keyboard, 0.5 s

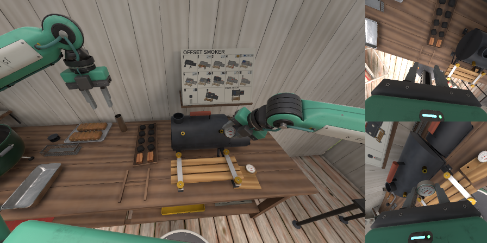R 199 361 353, -29 84 47, 74 50 -44, 48. L -290 241 370, 0 100 -1, 97 0 24, 42. Base. Head 6 41. Camera 674, 0 66 75, 100 0 0

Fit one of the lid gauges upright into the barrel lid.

R> a2 f14 w14 x10
